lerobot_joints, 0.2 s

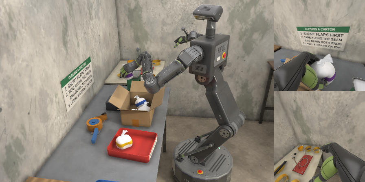R joints 37 65 -30 136 23 -87 121, 496 -302 361, 68 30 -67, 51 -85 13, 96, tips 15 -14 122, 21 108 124, 4 108 124, -12 108 121, -28 106 101. L joints 36 54 -31 120 18 -95 110, 530 342 280, 53 -16 -83, -40 -91 -9, 55, tips 14 -8 124, 21 -78 126, 4 -78 126, -13 -79 122, -28 -73 109. Torso joints 472. Base. Camera -667 1516 959, 61 -65 -45, -75 -66 -5
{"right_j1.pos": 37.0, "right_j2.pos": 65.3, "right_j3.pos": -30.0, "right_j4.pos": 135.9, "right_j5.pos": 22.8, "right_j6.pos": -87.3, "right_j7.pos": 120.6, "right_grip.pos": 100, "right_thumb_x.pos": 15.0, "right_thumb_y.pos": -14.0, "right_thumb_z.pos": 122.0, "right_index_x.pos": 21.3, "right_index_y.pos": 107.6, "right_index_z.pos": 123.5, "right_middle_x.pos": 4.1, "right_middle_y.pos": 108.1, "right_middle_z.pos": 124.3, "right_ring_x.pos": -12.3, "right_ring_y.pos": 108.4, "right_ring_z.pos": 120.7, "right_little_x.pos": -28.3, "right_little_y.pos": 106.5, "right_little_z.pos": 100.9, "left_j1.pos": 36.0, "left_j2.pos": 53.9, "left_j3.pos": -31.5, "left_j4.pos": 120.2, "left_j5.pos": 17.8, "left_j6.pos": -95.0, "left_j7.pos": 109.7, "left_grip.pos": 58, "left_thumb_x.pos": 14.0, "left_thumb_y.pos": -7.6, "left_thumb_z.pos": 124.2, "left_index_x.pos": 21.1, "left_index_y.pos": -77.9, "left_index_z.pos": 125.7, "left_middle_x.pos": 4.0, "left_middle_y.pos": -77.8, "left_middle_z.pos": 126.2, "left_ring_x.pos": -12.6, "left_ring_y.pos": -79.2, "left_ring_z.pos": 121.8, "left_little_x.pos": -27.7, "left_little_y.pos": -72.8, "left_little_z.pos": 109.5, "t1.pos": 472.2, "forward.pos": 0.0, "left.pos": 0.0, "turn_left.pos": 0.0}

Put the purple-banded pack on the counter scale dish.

{"right_j1.pos": 37.0, "right_j2.pos": 65.3, "right_j3.pos": -30.0, "right_j4.pos": 135.9, "right_j5.pos": 22.8, "right_j6.pos": -87.3, "right_j7.pos": 120.6, "right_grip.pos": 100, "right_thumb_x.pos": 15.1, "right_thumb_y.pos": -13.9, "right_thumb_z.pos": 122.1, "right_index_x.pos": 21.2, "right_index_y.pos": 107.7, "right_index_z.pos": 123.5, "right_middle_x.pos": 3.6, "right_middle_y.pos": 108.9, "right_middle_z.pos": 124.5, "right_ring_x.pos": -12.2, "right_ring_y.pos": 108.2, "right_ring_z.pos": 120.7, "right_little_x.pos": -28.2, "right_little_y.pos": 106.5, "right_little_z.pos": 101.0, "left_j1.pos": 36.1, "left_j2.pos": 53.9, "left_j3.pos": -31.4, "left_j4.pos": 120.3, "left_j5.pos": 17.9, "left_j6.pos": -95.2, "left_j7.pos": 109.7, "left_grip.pos": 43, "left_thumb_x.pos": 15.0, "left_thumb_y.pos": -19.9, "left_thumb_z.pos": 123.7, "left_index_x.pos": 21.2, "left_index_y.pos": -72.1, "left_index_z.pos": 125.2, "left_middle_x.pos": 4.0, "left_middle_y.pos": -72.2, "left_middle_z.pos": 124.7, "left_ring_x.pos": -12.4, "left_ring_y.pos": -78.2, "left_ring_z.pos": 121.8, "left_little_x.pos": -27.9, "left_little_y.pos": -72.9, "left_little_z.pos": 109.4, "t1.pos": 472.3, "forward.pos": -0.1, "left.pos": 0.0, "turn_left.pos": 0.0}
